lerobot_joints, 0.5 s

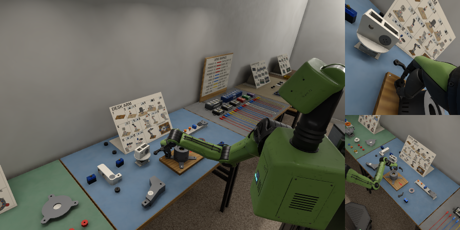R joints 14 34 94 -89 41, 496 -461 43, -15 -14 -98, 67 -74 0, 15, tips 15 27 124, 16 69 126, 7 45 70, -10 42 62. Torso joints 700. Base. Camera 322 517 826, 14 -88 -46, -98 -19 6
{"j1.pos": 13.8, "j2.pos": 34.1, "j3.pos": 93.9, "j4.pos": -88.9, "j5.pos": 41.1, "grip.pos": 16, "thumb_x.pos": 14.6, "thumb_y.pos": 26.6, "thumb_z.pos": 123.8, "index_x.pos": 15.6, "index_y.pos": 69.0, "index_z.pos": 125.6, "middle_x.pos": 6.5, "middle_y.pos": 44.6, "middle_z.pos": 70.1, "ring_x.pos": -9.9, "ring_y.pos": 41.6, "ring_z.pos": 61.8, "t1.pos": 699.6, "forward.pos": 0.0, "left.pos": 0.0, "turn_left.pos": 0.0}

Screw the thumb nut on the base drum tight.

{"j1.pos": 13.7, "j2.pos": 34.2, "j3.pos": 94.0, "j4.pos": -88.8, "j5.pos": 41.2, "grip.pos": 0, "thumb_x.pos": 3.5, "thumb_y.pos": 39.1, "thumb_z.pos": 123.5, "index_x.pos": 27.6, "index_y.pos": 56.0, "index_z.pos": 124.4, "middle_x.pos": 6.5, "middle_y.pos": 44.5, "middle_z.pos": 69.7, "ring_x.pos": -9.8, "ring_y.pos": 41.6, "ring_z.pos": 61.5, "t1.pos": 699.6, "forward.pos": -0.1, "left.pos": 0.0, "turn_left.pos": 0.0}
